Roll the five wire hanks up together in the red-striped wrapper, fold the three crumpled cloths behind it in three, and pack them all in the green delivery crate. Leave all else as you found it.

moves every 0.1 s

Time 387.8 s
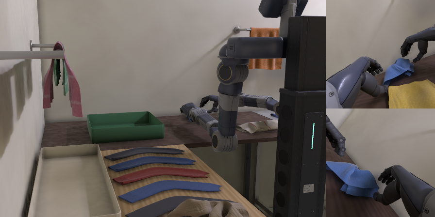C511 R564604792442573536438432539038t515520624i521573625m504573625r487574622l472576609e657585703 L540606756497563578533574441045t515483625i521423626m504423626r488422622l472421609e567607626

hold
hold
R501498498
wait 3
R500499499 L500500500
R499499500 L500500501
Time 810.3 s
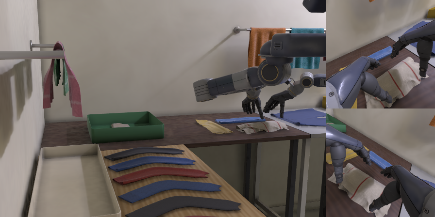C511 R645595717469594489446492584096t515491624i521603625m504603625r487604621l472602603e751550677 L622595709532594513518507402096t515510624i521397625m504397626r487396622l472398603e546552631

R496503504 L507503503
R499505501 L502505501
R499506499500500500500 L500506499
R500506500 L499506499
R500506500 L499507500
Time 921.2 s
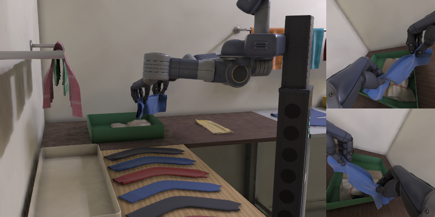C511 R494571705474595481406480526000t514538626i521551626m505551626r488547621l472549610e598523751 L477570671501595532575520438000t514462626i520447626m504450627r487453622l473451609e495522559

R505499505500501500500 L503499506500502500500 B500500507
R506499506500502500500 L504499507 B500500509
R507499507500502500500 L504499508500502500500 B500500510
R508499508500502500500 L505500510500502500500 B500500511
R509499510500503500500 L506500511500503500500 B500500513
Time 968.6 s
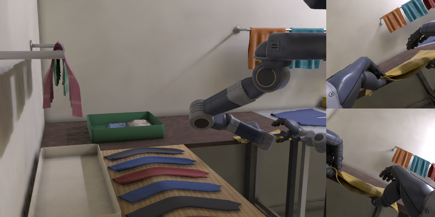C511 R638610674451551571487415551066t515506625i521588626m504586625r488588622l473589609e737588597 L602613662502566575517573434000t516465625i523450626m504451626r487453622l472451609e537570586

R500497498t500502500i500499500r500495500l500495500
R500497498499500500500t500508500i500497500m500497500r500495500l500495500
Rt500502500i500499500m500499500
Rt500499500m500501500r500503500l500503500
Rl500502500
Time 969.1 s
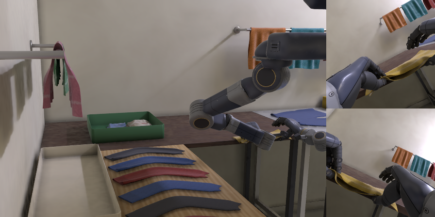C511 R638609674451552570487416553058t515511625i521584626m504584626r488582622l473584609e737587596 L602613662502566575517573434000t516465625i523450626m504451626r487453622l472451609e537570586

Rl500503500
hold
R500499499t500504500i500497500m500496500r500496500l500496500
R500499499499500499500i500496500m500495500
R500499499498500499500t500505500i500496500m500495500r500495500
Rt500504500i500496500m500495500r500495500l500496500
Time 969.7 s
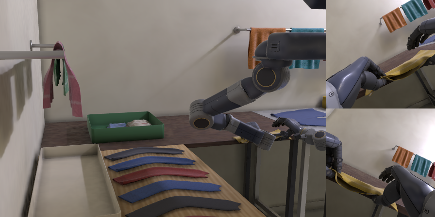C511 R638609674452553569486417554053t515513625i521581626m504580626r488581622l473582609e737587596 L602613662502566575517573434000t516465625i523450626m504451626r487453622l472451609e537570586

R500499499498500500500t500504500i500495500m500495500r500495500l500496500
R500500499498500499500t500504500i500495500m500495500r500495500l500496500
R501501498498500499500t500504500i500494500m500495500r500494500l500496500
R501501498498500500500t500504500i500494500m500495500r500494500l500496500
R500501498498500500500t500504500i500494500m500495500r500494500l500496500
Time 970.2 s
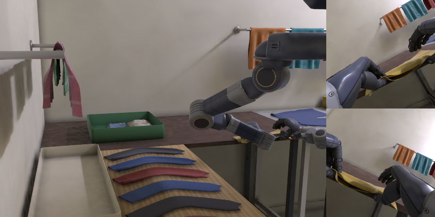C511 R638610674452556567485419557039t515519625i521573626m504572626r488572622l473575609e738587595 L602613662502566575517573434000t516465625i523450626m504451626r487453622l472451609e537570586

R500501498498500499500t500505500i500494500m500495500r500494500l500496500
R501501498498500499500t500505500i500494500m500494500r500494500l500496500
R501501498t500505500i500494500m500495500r500494500l500496500
R501502498498500500500t500505500i500494500m500494500r500494500l500495500e499502496
R500502498t500505500i500493500m500494500r500494499l500495500
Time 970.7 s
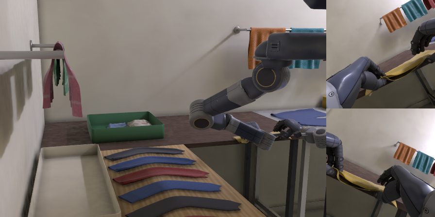C511 R638611673453559565484422560023t515526625i521563626m504564626r488563622l473569609e738588594 L602613662502566575517573434000t516465625i523450626m504451626r487453622l472451609e537570586

R500501498498500499500t500506500i500493500m500494500r500494499l500495500
R500501498498500499500t500506500i500493500m500494500r500495500l500495500
R501501498498500499500t499506500i500493500m500494500r500496500l500495500
R501502497t499506499i500493499m500494499r500495500l500495500
R501501497498500500500t500506499i500492498m500494499r500495500l500495500
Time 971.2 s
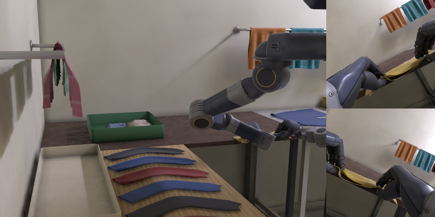C511 R639612672453562563483424563005t515534625i521554626m504555626r488555622l473562609e738588593 L602613662502566575517573434000t516465625i523450626m504451626r487453622l472451609e537570586

R500501498498500500500t500505500m500495500r500495500l500495500
R500501498498500499500t500505500m500495500r500495500l500495500
Rt500501500m500494500r500495500l500495500
R501501499499500500500t501511497i500494498m500496498l500493500
R501501499499500500500t502518494i499490496m500495496
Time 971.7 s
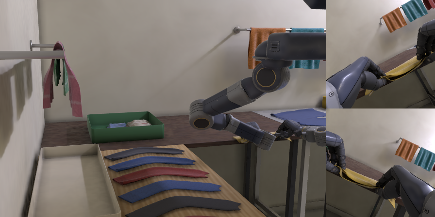C511 R639612671454564561483426565001t515534626i521550626m504550627r488548622l473552610e738587593 L602613662502566575517573434000t516465625i523450626m504451626r487453622l472451609e537570586

Rt502523492i499488495m500494496
R500500500499500500500i498488495
hold
hold
hold
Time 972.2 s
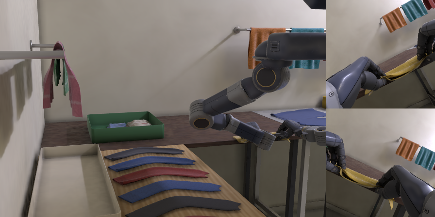C511 R639613671454565560483427566000t514536625i520550626m503551626r488547622l473549609e739587593 L602613662502566575517573434000t516465625i523450626m504451626r487453622l472451609e537570586

R500497499499500500500 L500497499499501499500
R500495499498500499500 L500494499498502497500
R500494499498500499500 L499493499498503497500
R500493499498500500500 L499493499499503497500
R500493499498500500500 L499493498499503497500
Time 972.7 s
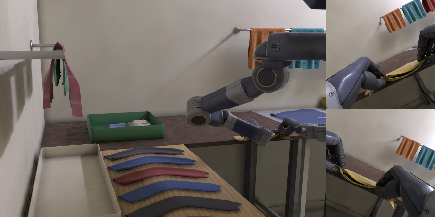C511 R639610671454568558482429569000t514536625i520550626m503551626r488547622l473549609e739587593 L602610662508568573518571432000t516465625i523450626m504451626r487453622l472451609e534566585

R501493499498500499500 L499493499498503497500
R500491502497500498500 L499492502497502498500
R499489504495499498500 L499489504495501499500
R499488505495499498500 L499488505494501499500
R499488505495499498500e502493516 L499489505494501499500
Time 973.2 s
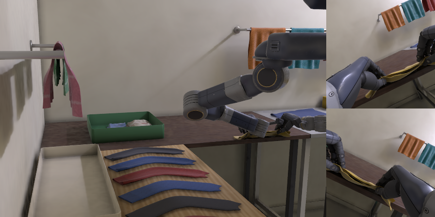C511 R639606673456573553480435573000t514536625i520550626m503551626r488547622l473549609e741584599 L602606663513573567518565426000t516465625i523450626m504451626r487453622l472451609e531561585

R499489505495499498500 L498489505495501499500e496484506
R499489504495499498500 L498488505495501500500
R498488504495499498500 L499488505494501500500
R498488505494499498500 L499489505494501499500
R498487505494499498500 L498487505494501499500
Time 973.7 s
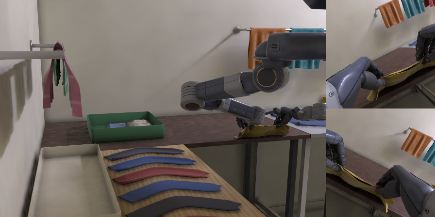C511 R638600676458580543475445580000t514536625i520550626m503551626r488546622l473549609e742577610 L601600666515580558518555419000t516465625i523450626m504451626r487453622l472451609e528552588

R499485505494499497500 L498484505494502500500
R499484505494498497500 L499484505493502500500
R498483506494498497500 L499484505493502499500e499471508
R498483506494498497500 L499484506493502499500
R498484505494498498500 L498484506493502500500
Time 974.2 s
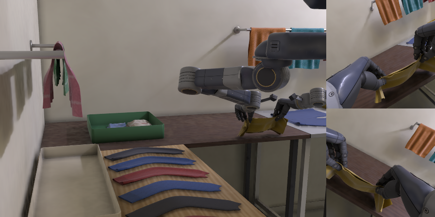C511 R637591679462587532469456584000t514536625i520550626m503551626r488546622l473549609e743563625 L600591669518587546515544411000t516465625i523450626m504451626r487453622l473451609e527538591

R499484505494498498500 L498484506493502500500
R499485505494498498500 L498485505494502499500
R499490503496499498500 L499490502
L499496500499501500500
hold
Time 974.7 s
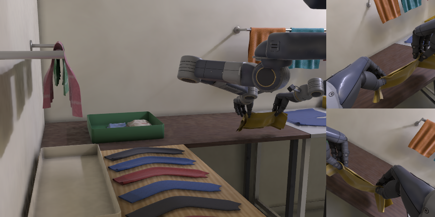C511 R636587680464590525467463587000t514536625i520550626m503551626r488546622l473549609e742551631 L600587671520590539513537408000t516465625i523450626m504451626r487453622l472451609e527527592

hold
hold
hold
hold
hold
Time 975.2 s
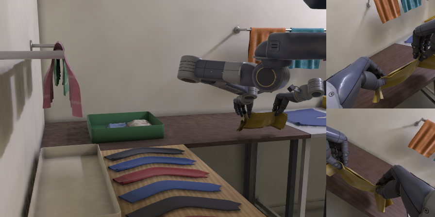C511 R636587680464590525467463587000t514536625i520550626m503551626r488546622l473549609e742552631 L600587671520590539513537408000t516465625i523450626m504451626r487453622l472451609e527527592

hold
hold
hold
hold
Le498512496
Le497526493
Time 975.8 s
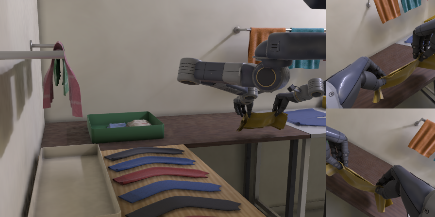C511 R636587680464590525467463587000t514536625i520550626m503551626r488546622l473549609e742552631 L600587671520590539513537408000t516465625i523450626m504451626r487453622l472451609e526529591

L500499499500499500500e497531492
Le498529492
R500495500499499500500 L499496500499501500500e500515495
R499487503497498499500e500474510 L498488503496502500500e499490500
R499482505495497497500e498463513 L498483505494503500500e499473506
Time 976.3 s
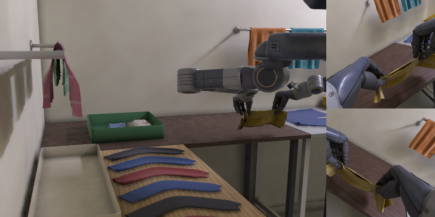C511 R636584681464591522465465587000t514536625i520550626m503551626r488546622l473549609e742547633 L599584671520591537512535407000t516464625i523450626m504451626r487453622l472451609e525538588

R499480506494496497500e497463511 L499481506494504500500e501467505
R499480506495496498500e497466508 L499480506495504499500e502467504
R498480505495497498500e495467507 L498480506494503499500e502473502
R498481505495497497500e494469506 L498480505494503500500e503479502
R498480506495497498500e494472504 L498481505494503500500e504477502
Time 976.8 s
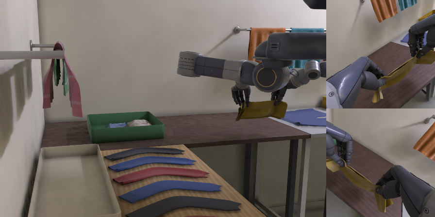C511 R635573684468594510457477587000t515536625i520550626m503551626r488546622l473549609e740528637 L599573675523594524506523403000t516464625i523450626m504451626r487453622l473451609e526522590

R499485504496497499500e496481502 L499486504496503499500
R500492501e497490501 L500492501
Re498499501
hold
hold
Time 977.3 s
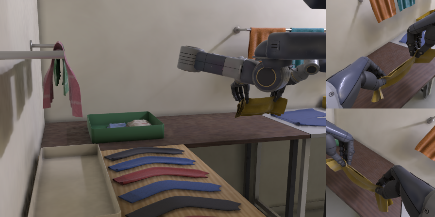C511 R635570685468595506455479587000t515536625i520550626m503551626r488546622l473549609e739523638 L598570676524595521504521402000t516464625i523450626m504451626r487453622l472451609e526517589

hold
hold
hold
B501500501
B505499507
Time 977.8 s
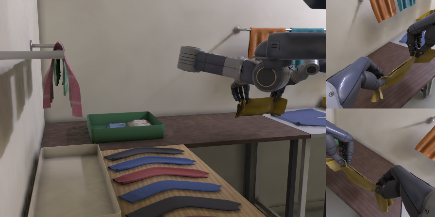C511 R635570685468595506455479587000t515536625i520550626m503551626r488546622l473549609e739523638 L598570676524595521504521402000t516464625i523450626m504451626r487453622l473451609e526518589

B512498518
B521496529
L499501502499500500500 B529495539
B535494548
B541494557
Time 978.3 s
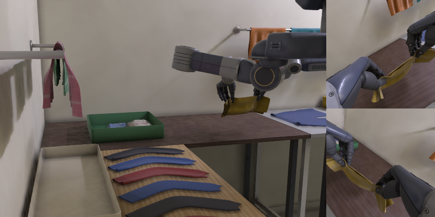C511 R614571697468595502444479580000t515536625i520550626m503551626r488546622l473549609e726523661 L579571683521595524518520404000t516464625i523450626m504451626r487453622l473451609e521517588

B546494565
B551494570
B554493574
B556493577
B556493579
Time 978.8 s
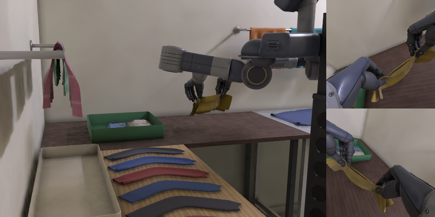C511 R573571710468595494426479564000t515536625i520550626m503551626r488546622l473549609e688523705 L543570687515595528541520411000t516464625i524450626m504451626r487453622l472451609e509517580

B556494579
B555494577
Lt501478492 B552494573
B548493568
B544494561
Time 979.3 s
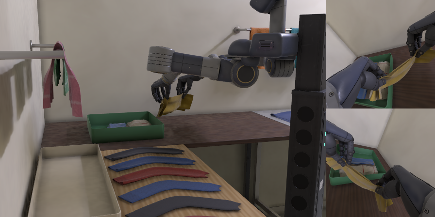C511 R520571710472595484410479538000t515536625i520550626m503551626r488546622l473549609e635523739 L498571680506595531566520428000t516464625i524450626m504451626r487453622l472451609e499517568

B538494553
B532495545
L502499498 B525496535
B517497524
B509498513
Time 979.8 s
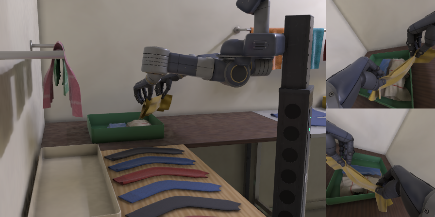C511 R497571706474595481405480525000t515536625i520550626m503551626r488546622l473549609e603523751 L479571672501595532575520438000t516464625i524450626m504451626r487453622l472451609e495517561

hold
hold
hold
hold
hold
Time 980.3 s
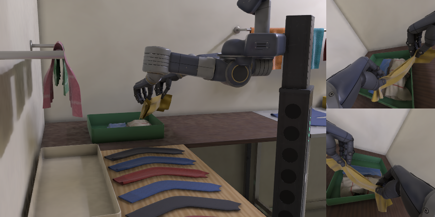C511 R497570705474595481405479525000t515536625i520550626m503551626r488546622l473549609e602523752 L479570672501595532576520438000t516464625i524450626m504451626r487453622l472451609e495517561

hold
hold
hold
hold
hold
hold
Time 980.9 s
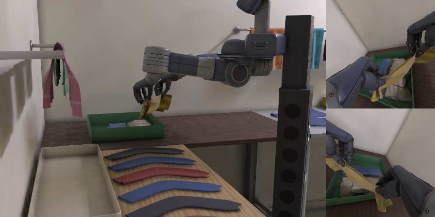C511 R497570705474595481405479525000t515536625i520550626m503551626r488546622l473549609e602523752 L479570672501595532576520438000t516464625i524450626m504451626r487453622l472451609e495517561

hold
hold
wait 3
R501499500 L501499500
R502499501 L502499501 B500500501
R503499502500501500500 L502499502500501500500 B500500503
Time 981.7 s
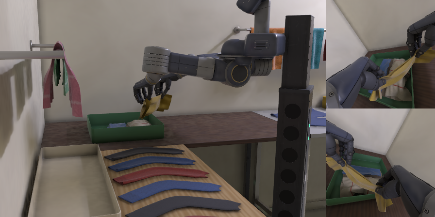C511 R497570706474595481405479525000t515536625i520550626m503551626r488546622l473549609e602523752 L479570672501595532576520438000t516464625i524450626m504451626r487453622l472451609e495517561

R504499503 L503499504 B500500505
R505499504500501500500 L503500505500501500500 B500500507
R506500505500502500500 L503500506500502500500 B500500508
R507500507500502500500 L504499508500502500500 B500500509
R508499508500502500500 L505499510500502500500 B500500511
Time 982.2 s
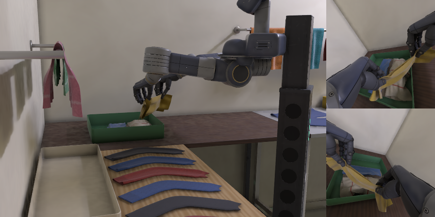C511 R497570706474595481405479525000t515536625i520550626m503551626r488546622l473549609e602523752 L479570672501595532575520437000t516464625i524450626m504451626r487453622l472451609e496518561

R509499509500502500500 L506499511500503500500 B500500513
R509500510500503500500 L506500511500503500500 B500500514
R510500511500503500500e512498501 L506500512501503500500e497500512 B500500515
R511499512501503500500e513496501 L507499514501503501500 B499500517
R512499513501504500500e514498501 L508499515500503501500 B499500518
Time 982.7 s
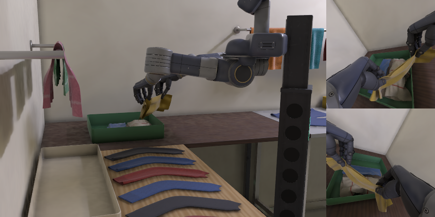C511 R497570706474595481405479525000t515536625i520550626m503551626r488546622l473549609e602523752 L479570672501595532575520437000t516464625i524450626m504451626r487453622l472451609e498518561

R513499513500504500500e516499501 L509499516500504500500 B500500519
R513499514500504500500 L508499517500504500500 B500500520
R512500516500504500500 L507499518500504500500 B500500521
R514500516500504500500 L509500518500505500500 B500500521
R515499515500505500500 L510499519500505500500e496500517 B500500522
